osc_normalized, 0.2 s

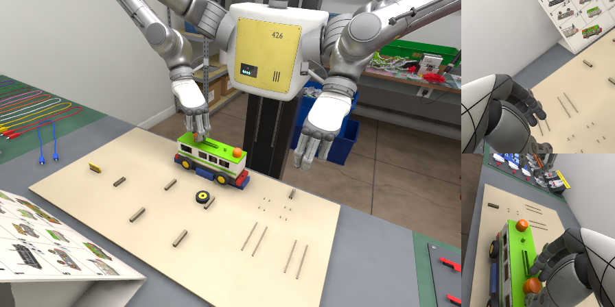R 450 -51 134, 0 0 -100, 56 83 0, 26, tips 15 30 134, 26 72 135, 7 71 135, -11 44 71. L 473 257 185, 0 0 -100, -100 0 0, 33, tips 14 -26 134, 26 -75 135, 7 -75 135, -11 -44 71. Base. Camera 943 293 505, -73 -35 -59, -47 88 6

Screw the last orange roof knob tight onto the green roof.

[0.000, 0.000, 0.000, 0.000, 0.000, 0.000, 0.64, 0.004, 0.017, 0.000, 0.000, -0.018, 0.000, 0.000, -0.024, 0.000, 0.000, 0.000, 0.000, 0.000, 0.000, 0.000, 0.000, 0.000, 0.000, 0.37, 0.000, 0.000, 0.000, 0.000, 0.000, 0.000, 0.000, 0.000, 0.000, 0.000, 0.000, 0.000, 0.000, 0.000, 0.000]
